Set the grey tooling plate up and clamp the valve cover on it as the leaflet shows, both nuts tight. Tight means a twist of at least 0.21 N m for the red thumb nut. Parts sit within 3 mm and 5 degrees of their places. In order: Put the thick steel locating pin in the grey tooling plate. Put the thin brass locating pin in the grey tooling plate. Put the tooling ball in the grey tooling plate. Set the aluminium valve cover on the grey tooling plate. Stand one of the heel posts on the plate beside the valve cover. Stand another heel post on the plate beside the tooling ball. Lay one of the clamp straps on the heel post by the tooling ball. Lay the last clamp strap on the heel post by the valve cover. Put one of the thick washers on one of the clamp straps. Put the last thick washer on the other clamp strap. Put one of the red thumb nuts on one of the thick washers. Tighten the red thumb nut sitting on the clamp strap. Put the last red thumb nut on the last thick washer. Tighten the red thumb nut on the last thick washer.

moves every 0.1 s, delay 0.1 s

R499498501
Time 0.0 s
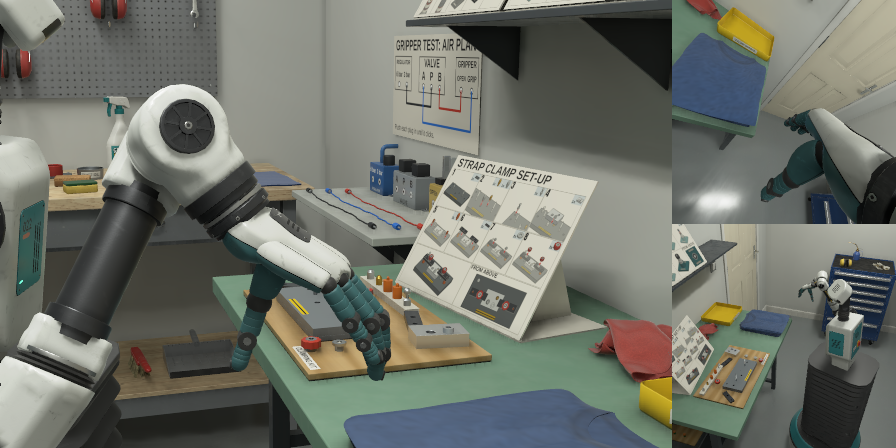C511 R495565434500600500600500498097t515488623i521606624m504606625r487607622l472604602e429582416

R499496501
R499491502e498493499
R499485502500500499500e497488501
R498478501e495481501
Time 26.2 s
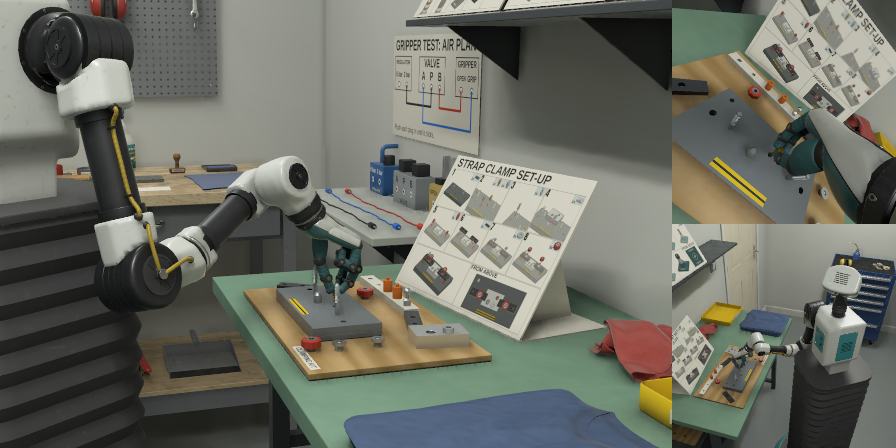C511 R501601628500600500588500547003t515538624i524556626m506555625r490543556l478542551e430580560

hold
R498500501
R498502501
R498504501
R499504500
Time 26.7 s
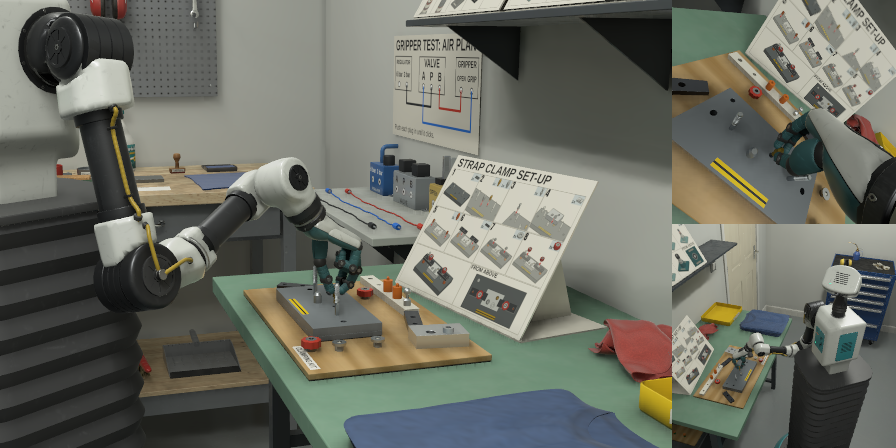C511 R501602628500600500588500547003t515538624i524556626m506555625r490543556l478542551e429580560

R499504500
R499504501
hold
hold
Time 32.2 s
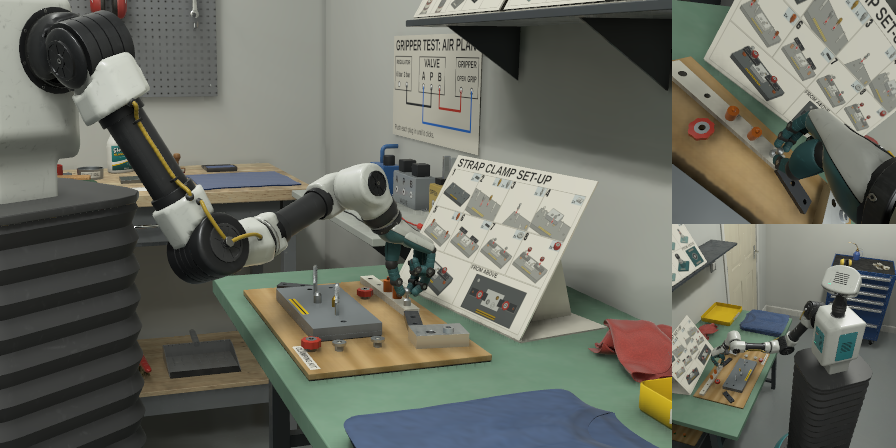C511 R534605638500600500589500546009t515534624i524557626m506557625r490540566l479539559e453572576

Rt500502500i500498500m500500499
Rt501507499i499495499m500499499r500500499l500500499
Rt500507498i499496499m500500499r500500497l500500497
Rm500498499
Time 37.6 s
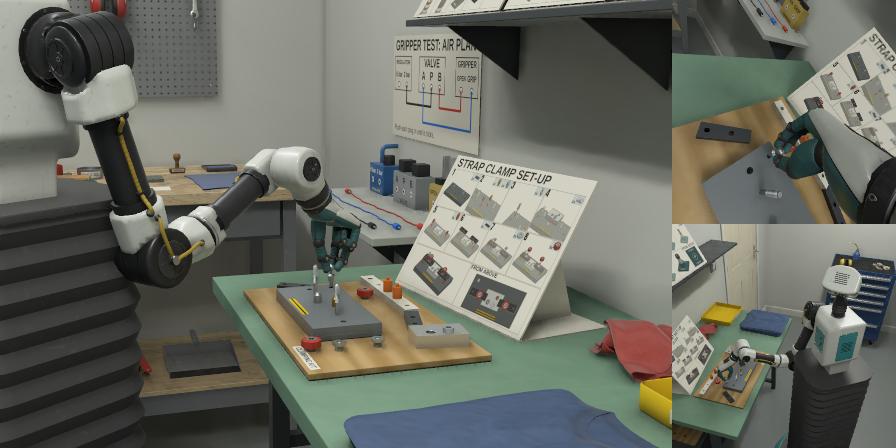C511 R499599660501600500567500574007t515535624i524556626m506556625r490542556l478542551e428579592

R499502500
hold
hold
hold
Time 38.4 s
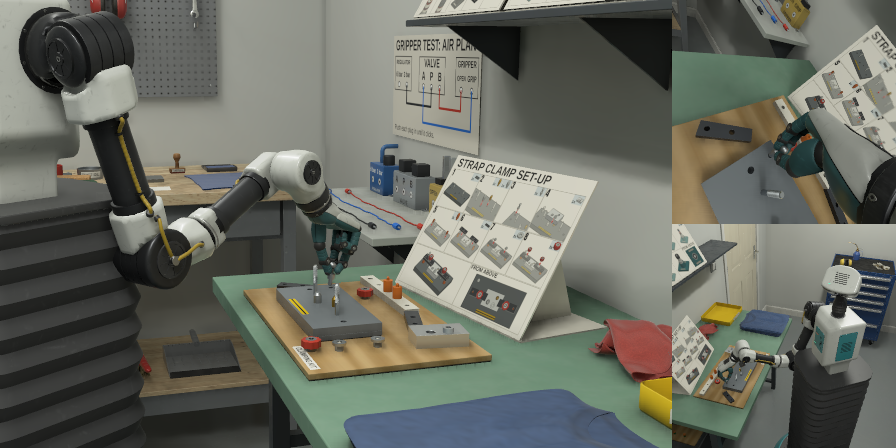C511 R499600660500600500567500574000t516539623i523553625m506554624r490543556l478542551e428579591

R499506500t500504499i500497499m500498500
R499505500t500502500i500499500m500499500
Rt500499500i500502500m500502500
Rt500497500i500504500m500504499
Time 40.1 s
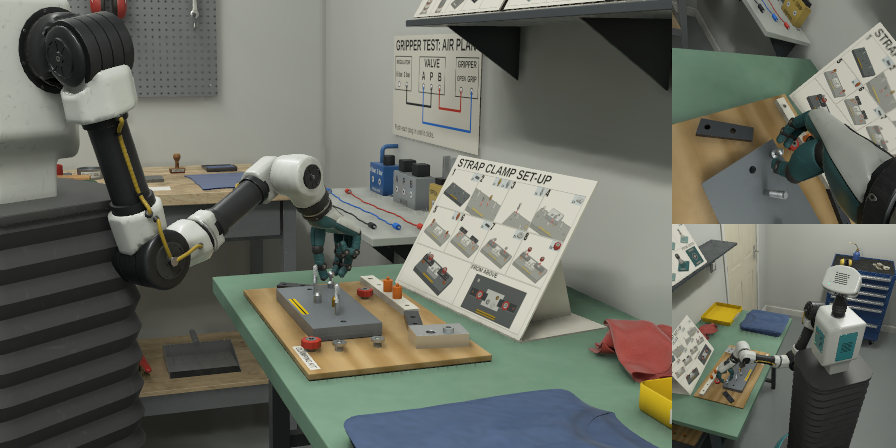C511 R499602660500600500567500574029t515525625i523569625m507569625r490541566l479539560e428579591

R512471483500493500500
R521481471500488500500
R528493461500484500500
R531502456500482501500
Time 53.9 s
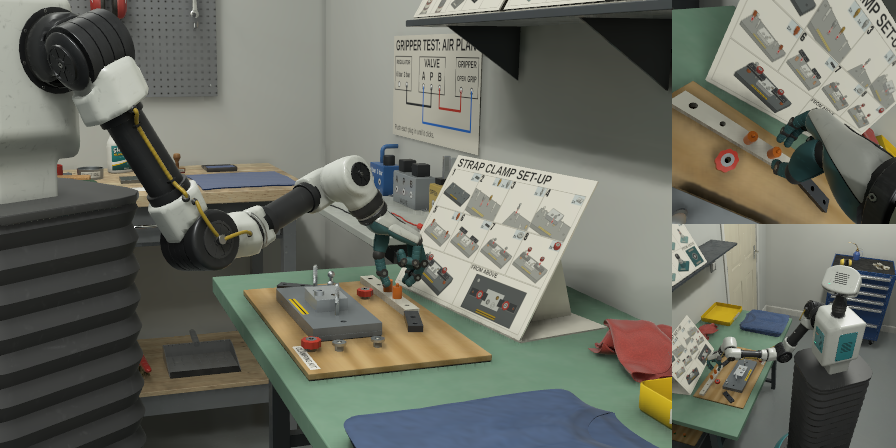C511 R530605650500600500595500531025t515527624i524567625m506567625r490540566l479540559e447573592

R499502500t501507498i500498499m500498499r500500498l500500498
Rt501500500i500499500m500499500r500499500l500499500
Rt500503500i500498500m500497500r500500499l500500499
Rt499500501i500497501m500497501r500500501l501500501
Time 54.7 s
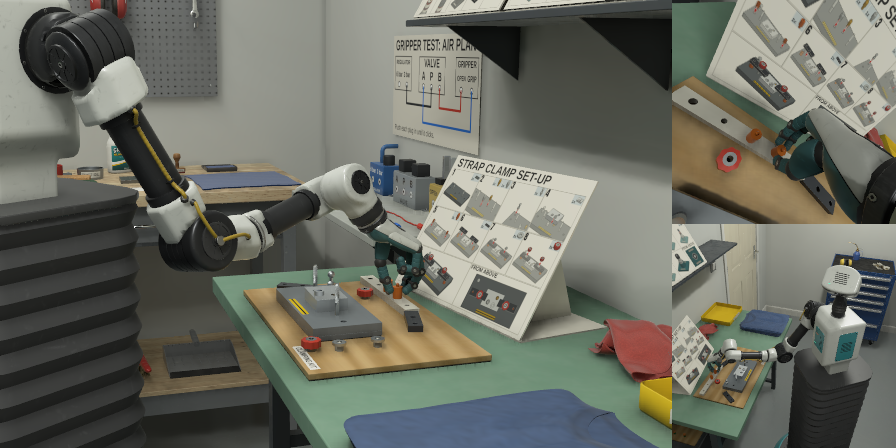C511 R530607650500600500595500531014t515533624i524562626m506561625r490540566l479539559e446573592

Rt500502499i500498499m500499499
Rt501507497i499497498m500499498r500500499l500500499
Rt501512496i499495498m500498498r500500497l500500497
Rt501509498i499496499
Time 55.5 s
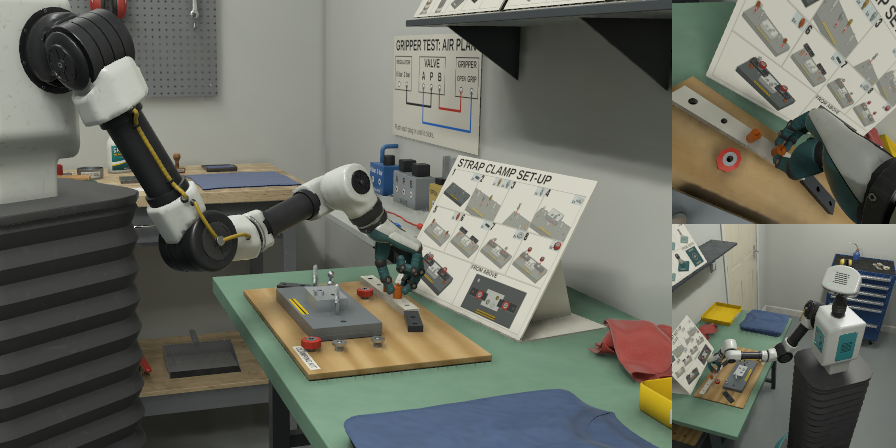C511 R530607650500600500595500531011t515534624i524561626m506559625r490540562l479540556e446573592

Rt500508498m500496499r500500497l500500498
Rt501508498l500500498
R499492500m500496498r500501497l500501498
R499481500t501509497i499495499l500501498
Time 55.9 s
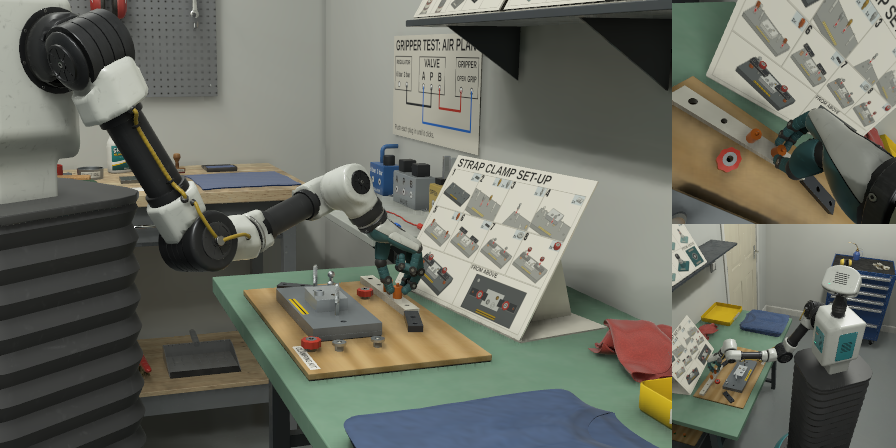C511 R530607650500600500595500531011t515534624i524560625m506559625r490540559l479540553e446573592

R498471499
R498467498r499501499l500501499
R494469492
R489473482
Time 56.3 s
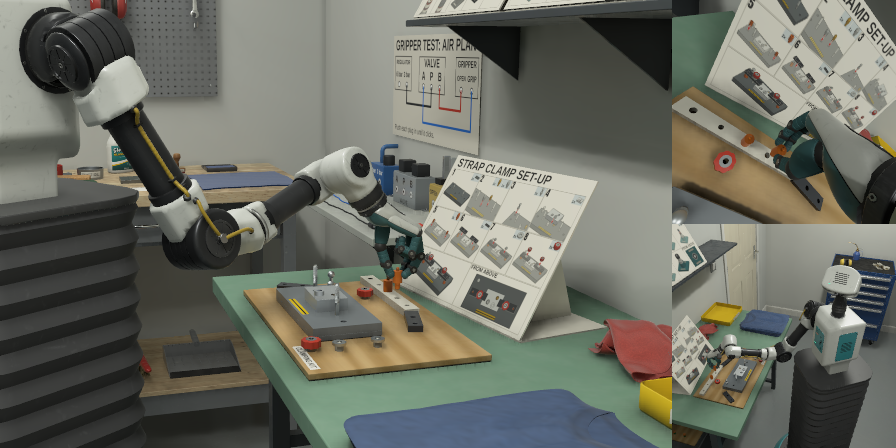C511 R530598650500600500595500531011t515534624i524560626m506559625r490541557l478542551e448572592

R482482469i499494498r500502499
R475490458t501510497
R472497452m500495498
R471499450500501500500i499494498
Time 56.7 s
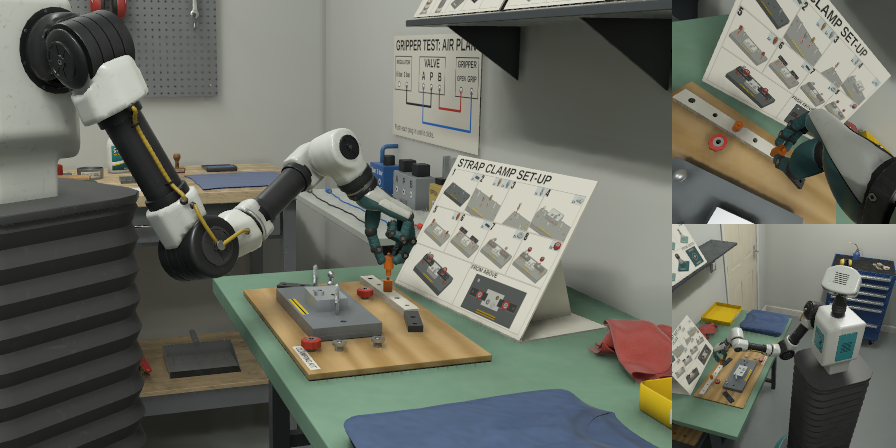C511 R522591636500600500595500530011t515534624i524560625m506559625r490543556l478542551e447575573

R471499450
R471499450
R473502454
R476507461
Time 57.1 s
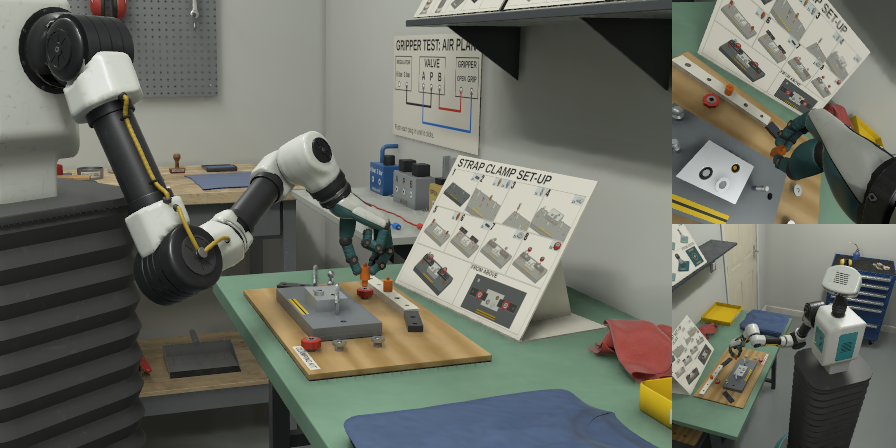C511 R512591618501600500596499530011t515534624i524560625m507559625r490543556l478542551e446572548

R482514473
R489520487
R496518496
R499511501
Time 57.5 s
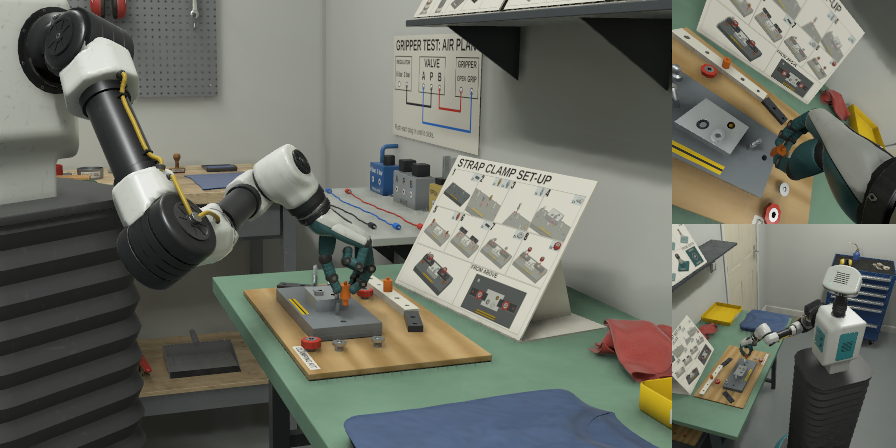C511 R505597605500600500595500530011t515534624i524560625m507559625r490543556l478542551e445560526

R500504502
R500502501
hold
hold
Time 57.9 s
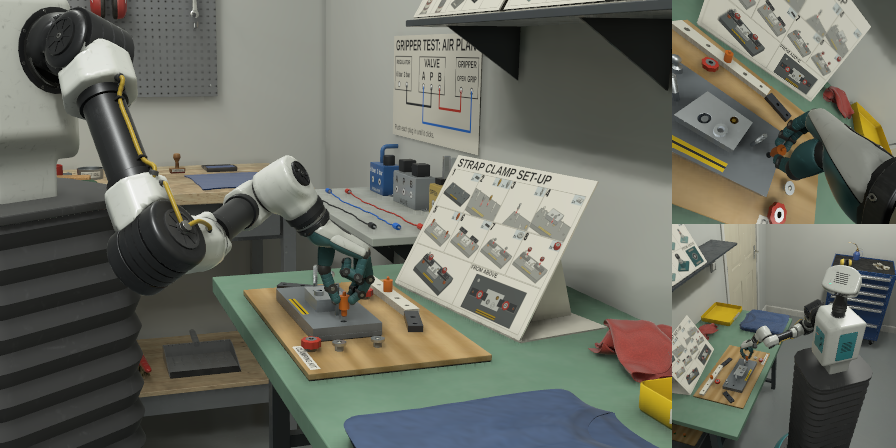C511 R505599605500600500595500530011t515534624i524560625m507559625r490543556l478542551e444561526

hold
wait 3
R500499503
hold
hold
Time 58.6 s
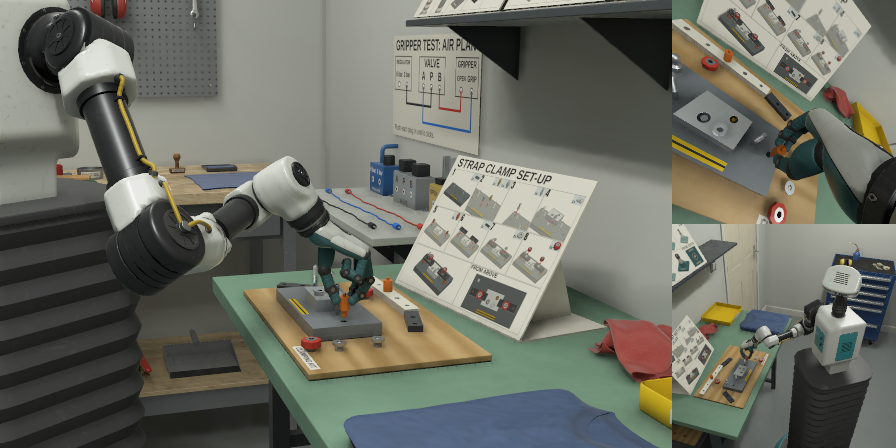C511 R505600605500600500595500530011t515534624i524560625m507559625r490543556l478542551e443561527

hold
R500501502
R499503503500499500500
R499504503
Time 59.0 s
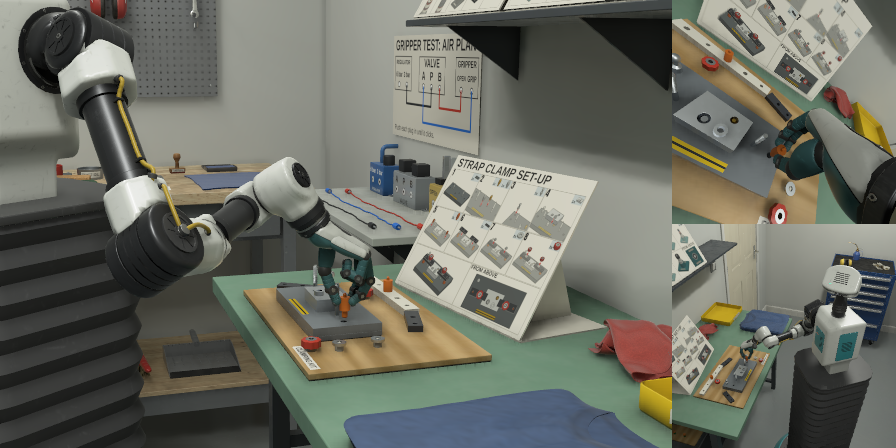C511 R505600606500600500595500530011t515534624i524560625m507559625r490543556l478542551e442562528

R499504502
R500504501
R500504501
hold
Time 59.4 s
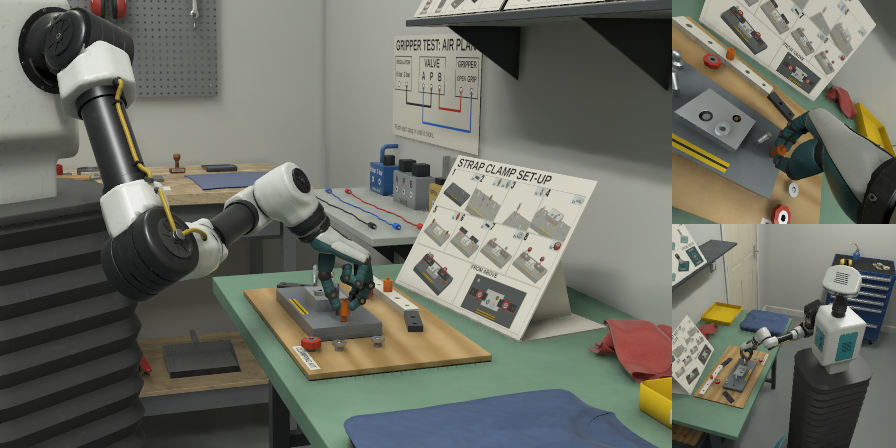C511 R505602606500600500595500531011t515534624i524560625m507559625r490543556l478542551e441564529

hold
hold
R499503501
R499507501t501508498i499495499m499497499
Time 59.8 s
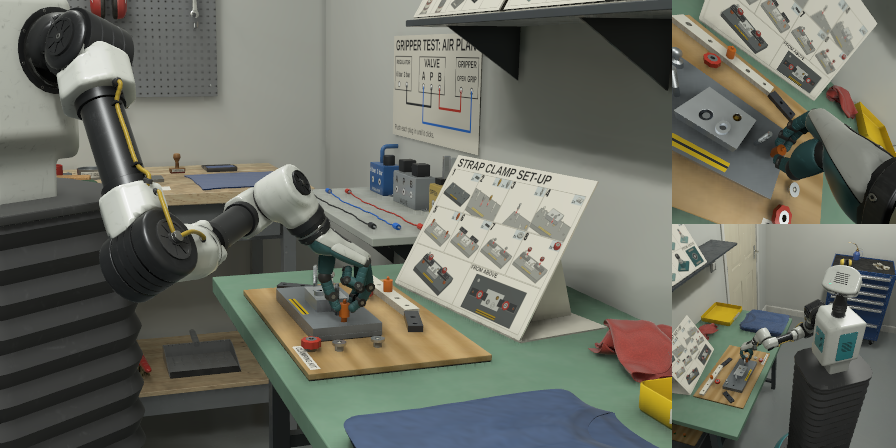C511 R505603606500600500595500531011t515534624i524560625m507559625r490543556l478542551e441564529

Rt500503500i500498500m500499500
R500501502t500499500i500501500m500501500
Rt500497500i500503500m501503500
Rt500495500i500505500m500505500
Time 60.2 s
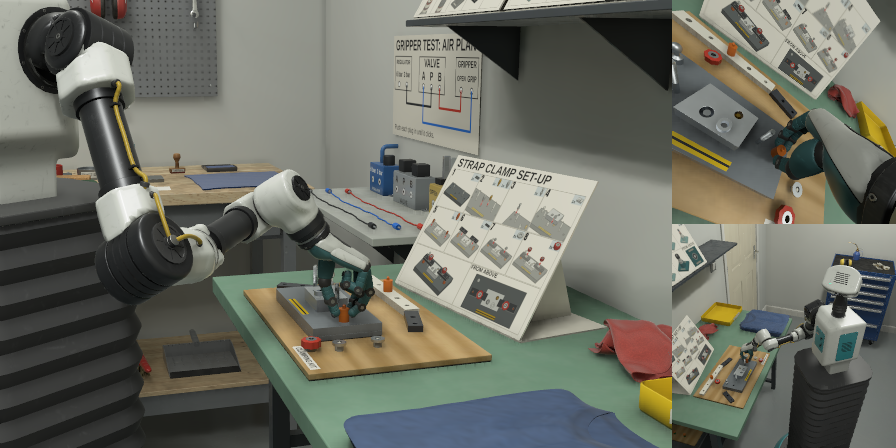C511 R505605606500600500595500531013t515533624i524561626m506560625r490543556l478542551e439565530

Rt500493500i500507500m500508500r500498504l501498503
Rl500499503
Rt500497500i500503500r500498507l500499504
Rm500501500r500500504l500499502
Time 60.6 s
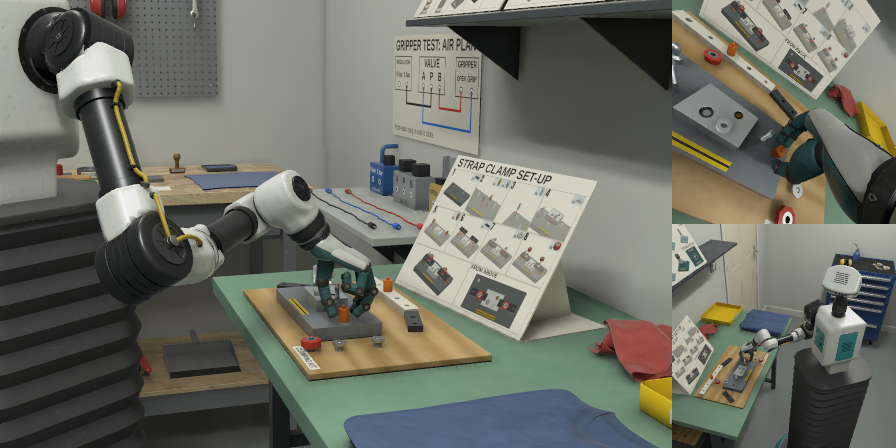C511 R505605606500600500595500531028t515526624i524568626m507568625r490541560l478541554e439565530

Rr500500502l501497504
Rr500500502l501498503
Rr500500502
Rr500500502l500500502
Rr500500502
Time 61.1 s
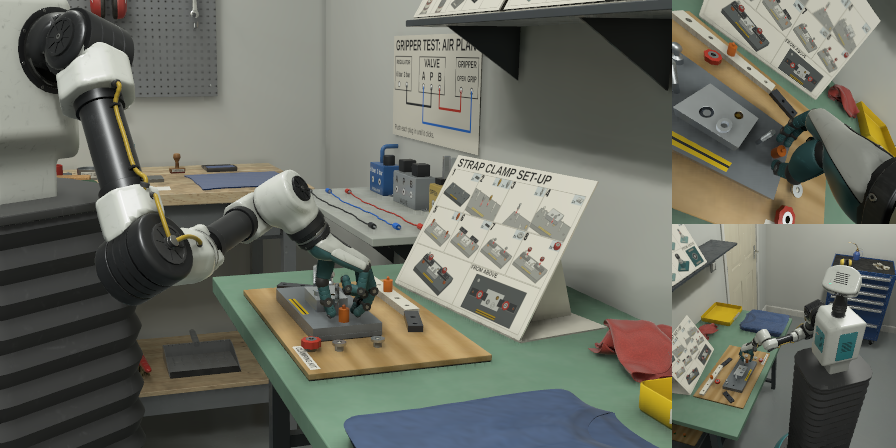C511 R505605606500600500595500531028t515526624i524568626m507568625r490541565l479538559e439565530

hold
Rr500499501l500501501
R499491501t500499500i500501500m500501500
R499476501
R502464506
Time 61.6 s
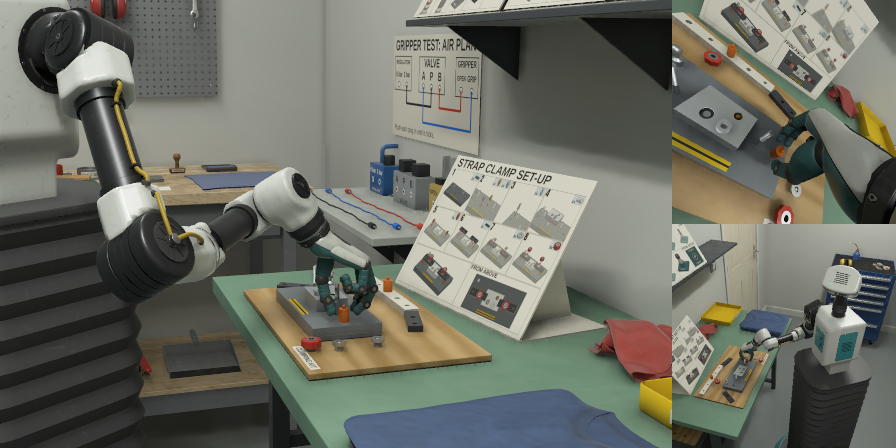C511 R505601606500600500595500531029t514525624i524569626m507569625r490540566l478539560e442563528

R505460514
R509468524
R512482533
R513494540
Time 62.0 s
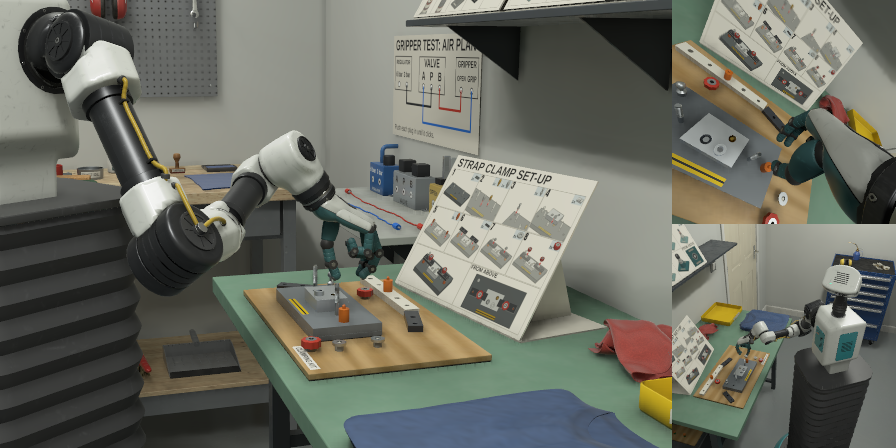C511 R508589612500600501595500531030t514525624i524569626m507569625r490540566l478539560e448563533

R515498546499500500500
R518499552
R520499556
R520499558
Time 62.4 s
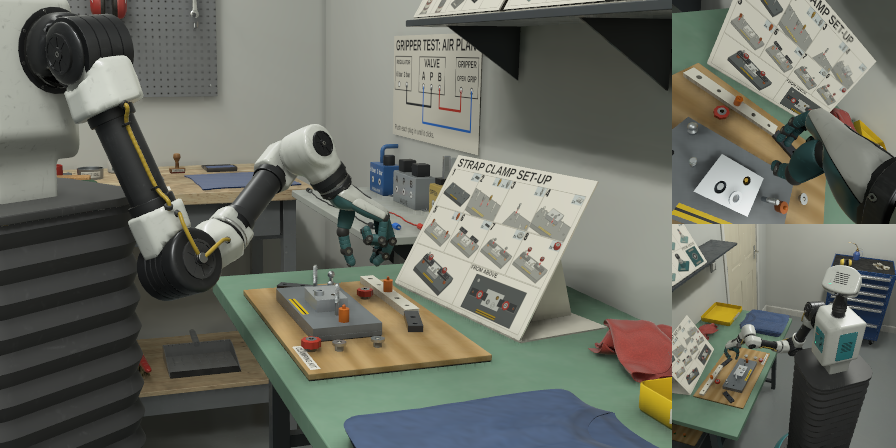C511 R515588631500600500595501530030t514525624i524569626m507569625r490540566l478539560e444576567

R520499557
R520499556
R518505548
R513513536
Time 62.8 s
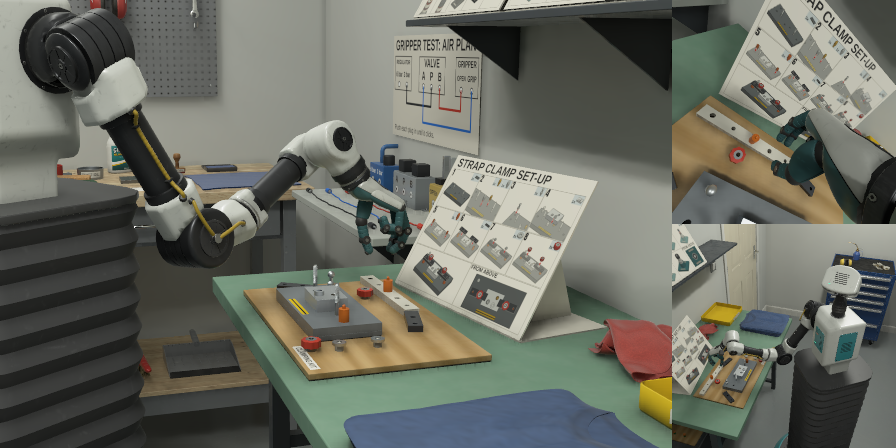C511 R523589655499600499595501531030t514525624i524569626m507569625r490540566l478539560e445572596

R508521522
R503525509
R501521501
R499511498
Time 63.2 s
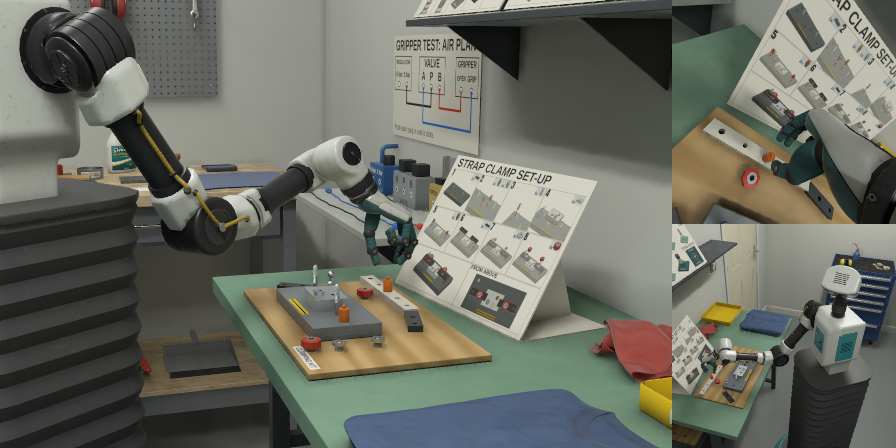C511 R526599663500600499595501531030t514525624i524569626m507569625r490540566l478539560e445569605

R499503499
hold
hold
hold
hold
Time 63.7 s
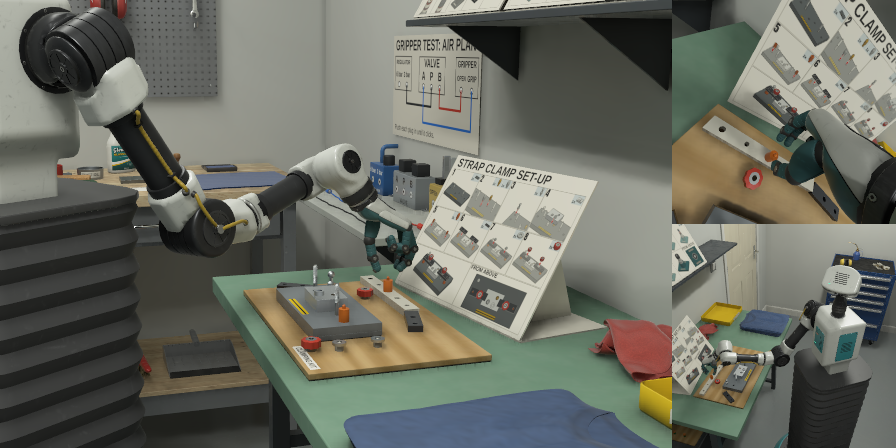C511 R526600663500600500595500530030t514525624i524569626m507569625r490540566l478539560e444570604

hold
hold
R498498498
hold
R498498498
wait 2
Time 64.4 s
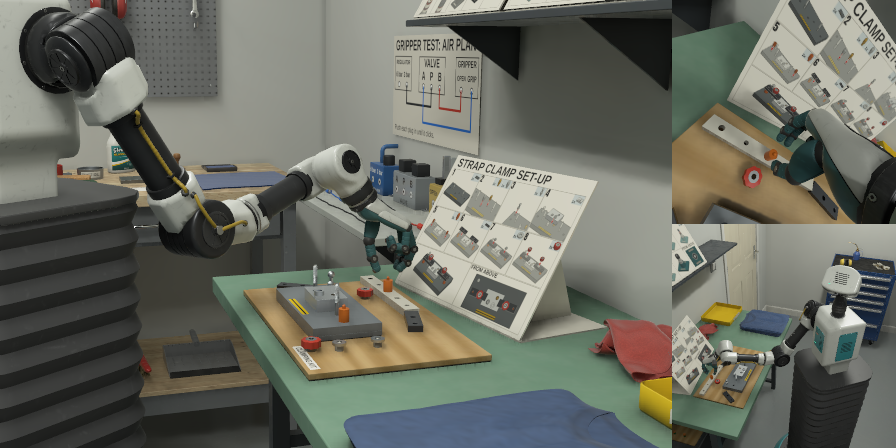C511 R526600662500600500595500530030t514525624i524569626m507569625r490540566l478539560e444570604

hold
R499506500
R500513500t501505500i500495500m500495500
R499517500t501505499i500497499m500499500l500500499
R499514500t500504500i500496500m500496500l501500500
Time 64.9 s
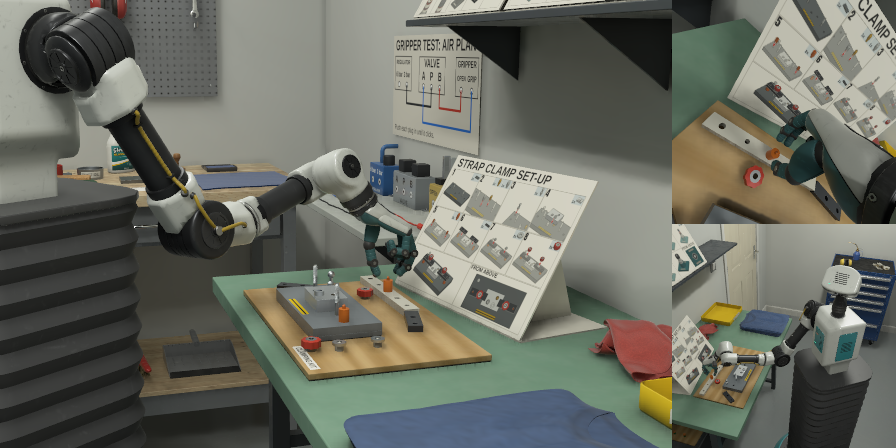C511 R526603662500600499595500530028t515525624i524568626m507568625r490540566l478539560e444570603

R499508500t500503499i499497499m500499499
R499502499t500500501i500499500m500498500
Rt500503500i500498500m500499500
Ri500496501m500497501
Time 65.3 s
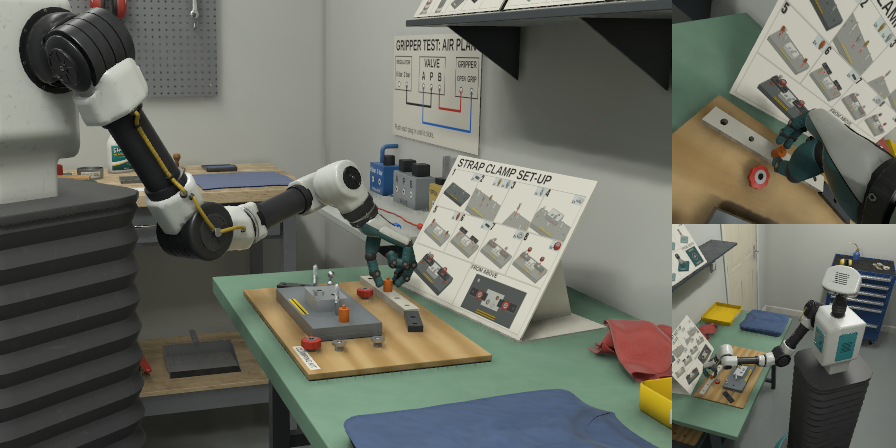C511 R527607663500600500595500530020t515530624i523564625m507565625r490540566l479539560e444571603

Rt500505500i500496500m500496500
Rt500504500i500494500m500495500
Rt500499500m500495500
Ri500499500m500495500
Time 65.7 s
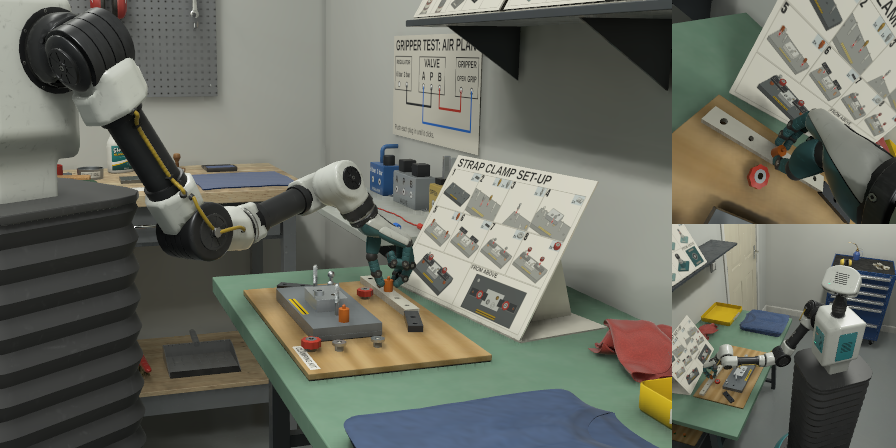C511 R527607662500600500595500530014t515533625i524560626m507561625r490540566l479539560e443571603

Rt500503499i499497499m500499500
Rt501510498i499496499m500500499r500500499l500500499
Rt501512497i499495498m500499498r500500497l500500497
hold
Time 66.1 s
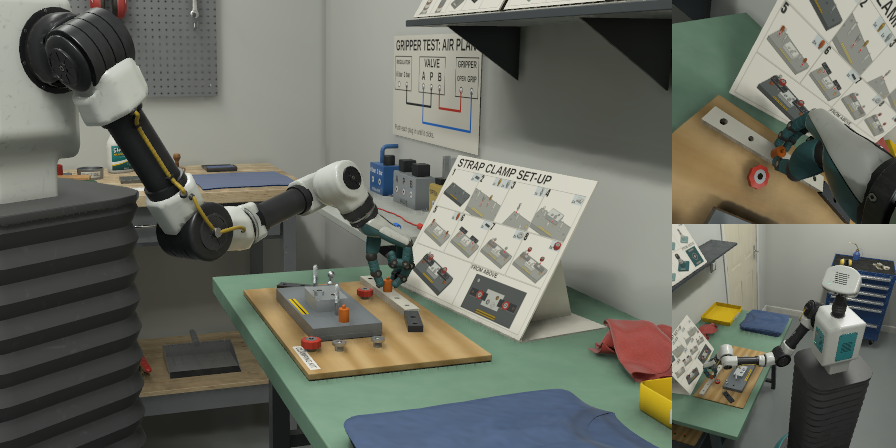C511 R527607662500600500595500530013t515532624i524559626m507559625r490540566l479539560e443571602

Rm499496498r500500497l501500497
Rr500500497l501500498
Rl501501498
Ri499494498r500500497l500500498
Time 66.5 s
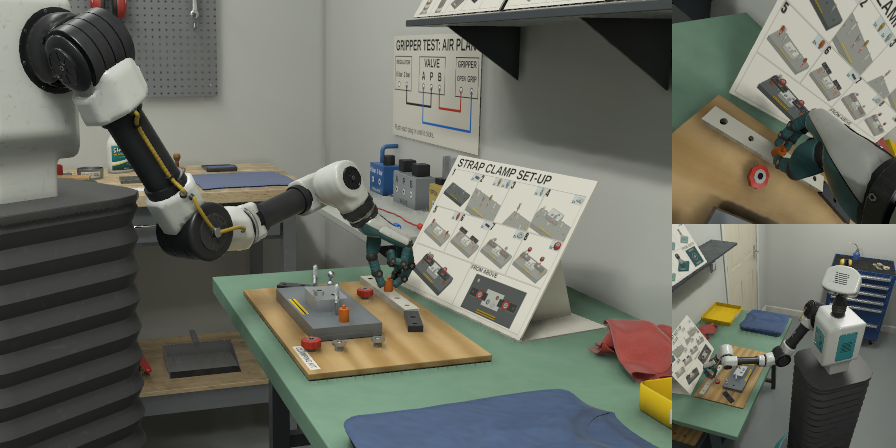C511 R527607662500600500595500530011t515534624i524559626m506559625r490540561l479540555e443571602

Rl500500498
R498491500t501510498i499493498r500501497l500500498
R499479500l500501498
R499469500t501510497l500501498
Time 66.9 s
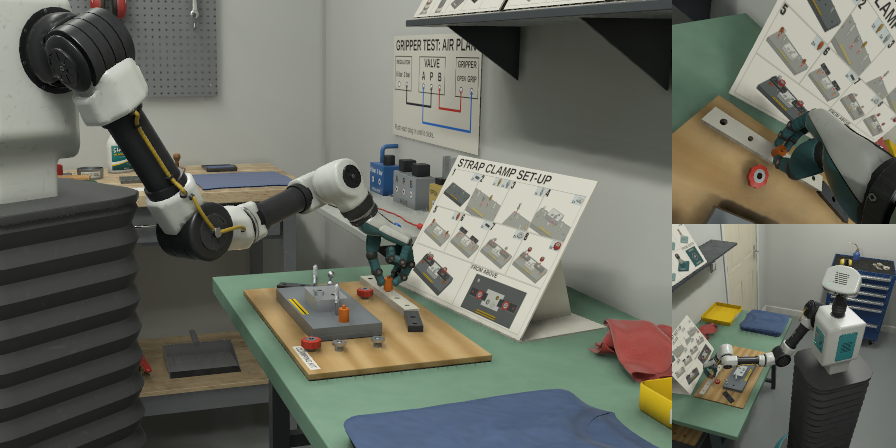C511 R526604662500600500595500530011t514534625i524559626m506559625r490540558l479540553e444570603

R498465500r499501498
R492465499500496500500t502511497m500496499l500501499
R482469498500489500500r500501499
R467478494500479501500t502511497i498493498r500502499
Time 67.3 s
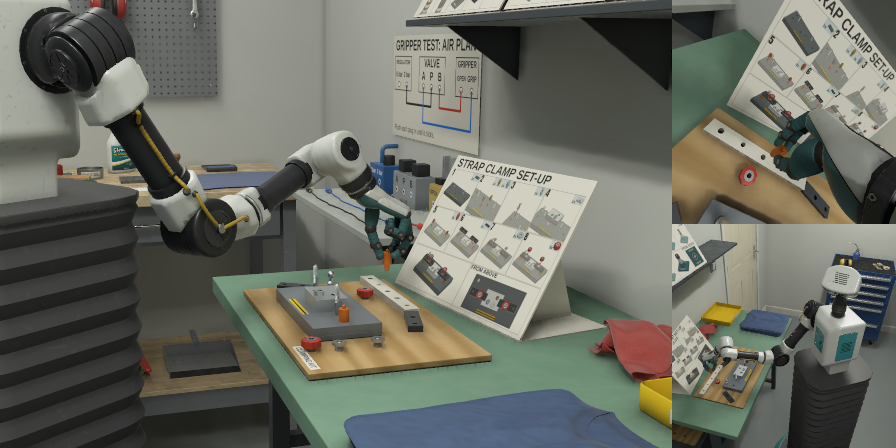C511 R525592662500600500594500534011t514534624i524559626m506559625r490541556l478541551e445569604

R451488492500468501500m500495498
R441496490500461500500
R438499489500459500500i498492497
R444504490500463501500
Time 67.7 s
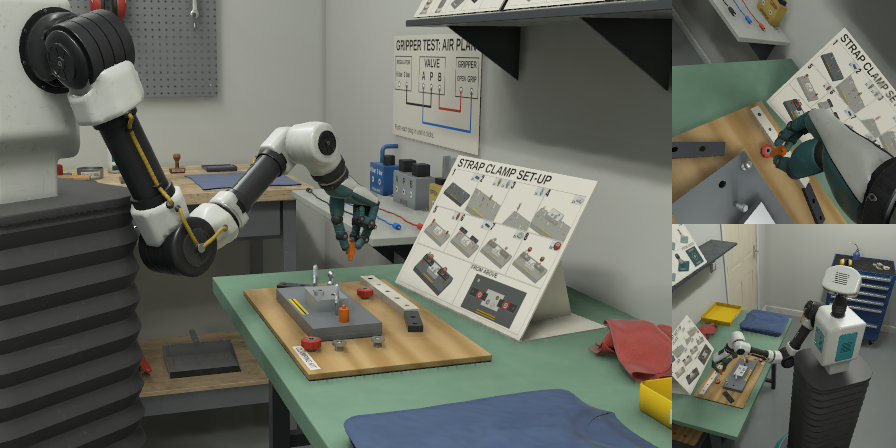C511 R505588659501600500569500572011t514534624i524559626m506559625r490543556l478541551e438575595

R456512493500471501500
R471521496500481501500
R486526499500490501500
R495522500
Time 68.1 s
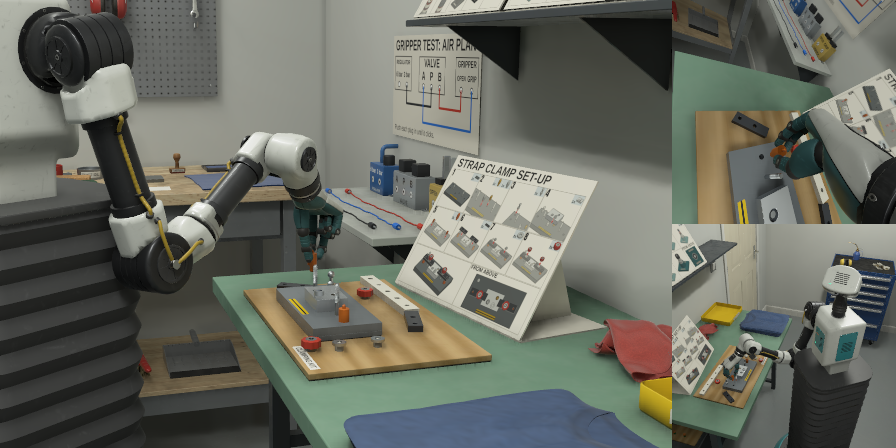C511 R490594656501600500539500592011t514534624i524559626m506559625r490543556l478541551e430580586

R499512500
R499504500
R499501501
hold
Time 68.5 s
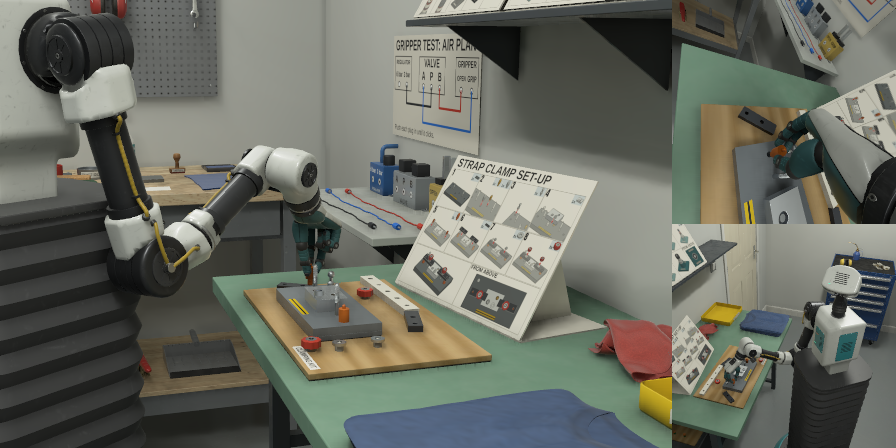C511 R489599656500600500538500593011t514534624i524559626m506559625r490543556l478541551e428580583

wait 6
R499499501
hold
hold
hold
R498500500
R498502501
R498503501
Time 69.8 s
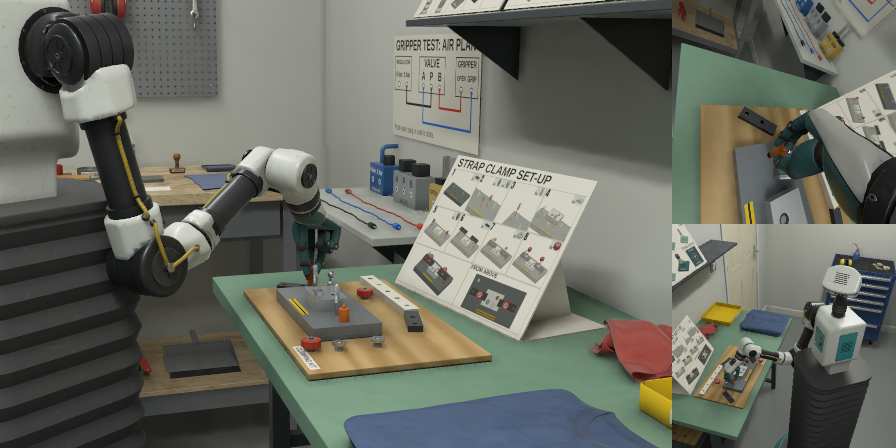C511 R489600656500600500538500593011t514534624i524559626m506559625r490543556l478541551e428581583

R499504500
R499504500
R499503500
R499501501
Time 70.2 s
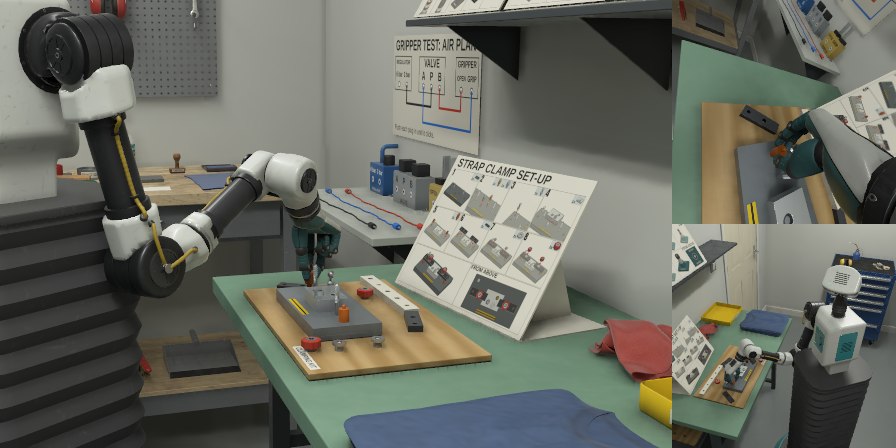C511 R489602656500600500538500593011t514534624i524559626m506559625r490543556l478541551e427581583

hold
hold
hold
R499503500
R499506500t501509497i499494498m500497498
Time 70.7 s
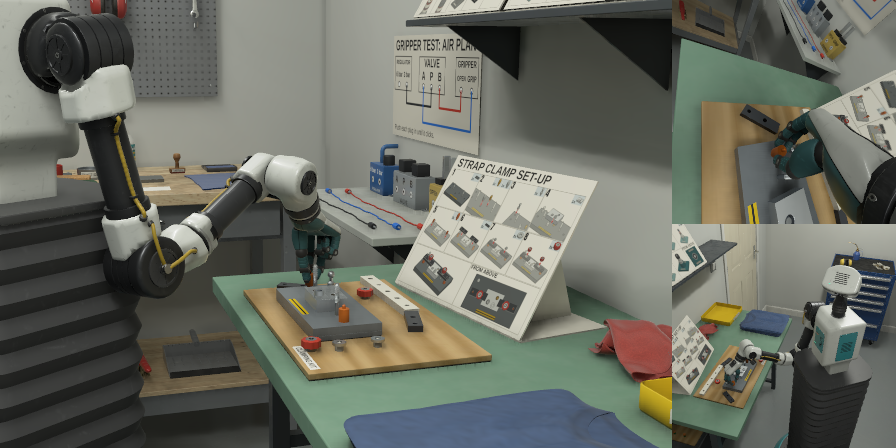C511 R489603656500600500538500593011t514534624i524559626m506559625r490543556l478541551e427581583

R499505500t500503499i500498499m500499499
Rt500499500i500501500m500501500
Rt500497500i500503500m500503500
Rt500495500i500505500m500505500
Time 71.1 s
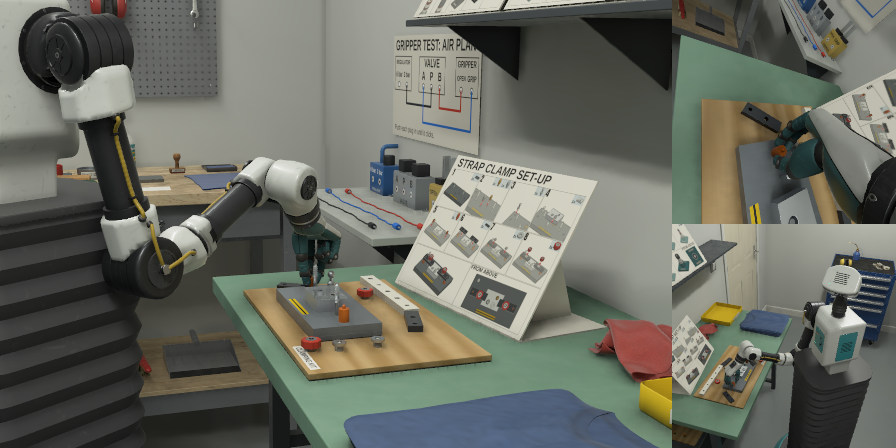C511 R489605656500600500538500593012t514533624i524560626m506560625r490543556l478541551e427581582

Rt501492500i500509500m500509501r500498504l500499502
Rt501494500i500507500m500506501r500499504l500498505
Rt501497500i500504500r500498507l500499504
hold
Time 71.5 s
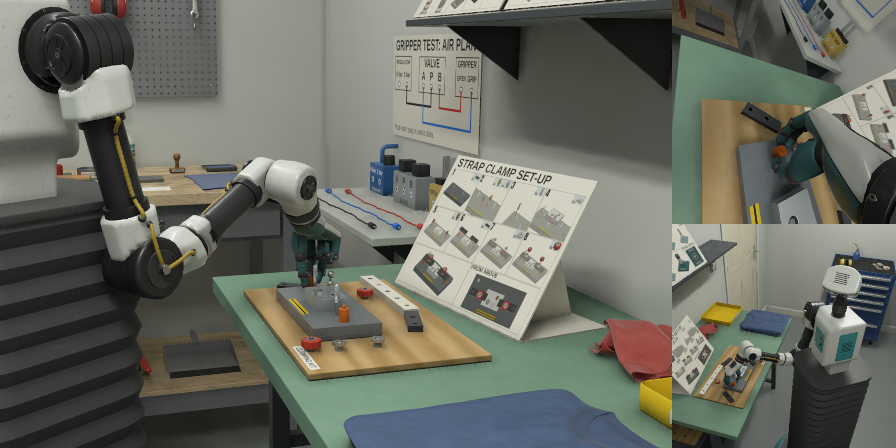C511 R489605656500600500538500593029t515525625i524568626m506568626r490541559l478540554e427581582

Rt500501500i500499500r500499505l501500502
Rr500500502
Rr500500502l500500502
Rl500500502
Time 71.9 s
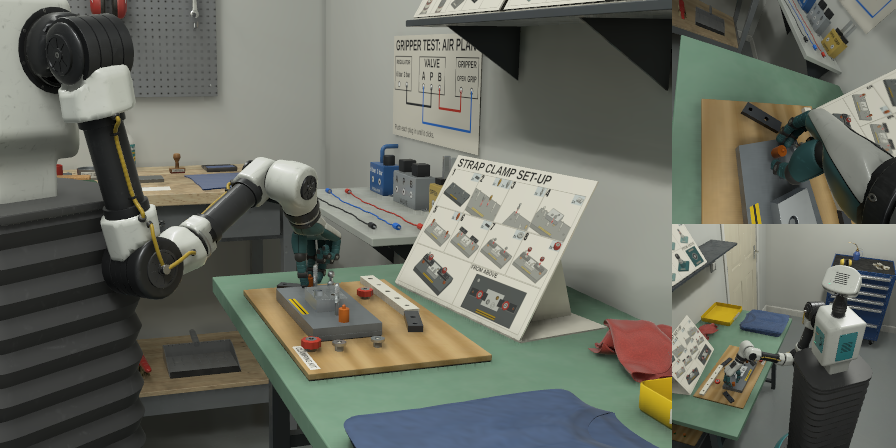C511 R489605656500600500538500593027t515526625i524568626m506568626r490540565l479540557e427581582

Rr500500501
hold
Rl500499501
R499491500t500494500i500506500m500505500
R499476500
R499466501
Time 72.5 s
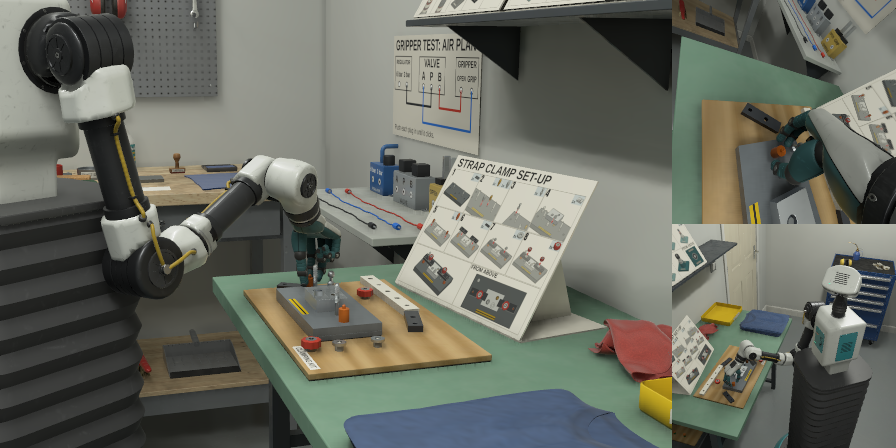C511 R489601656500600500538500592035t515522625i524572626m506572626r490540566l478539559e427581583

R499464501l501500500
R499473500
R499485500
R499496500
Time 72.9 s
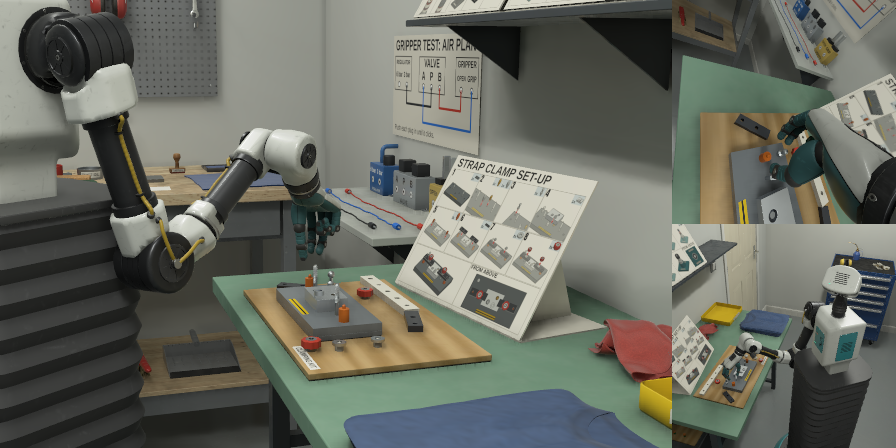C511 R489591656500600500538500592039t515520624i524574626m506573626r490540566l479539559e431580586

hold
hold
B497502500
B487508500
B476515500
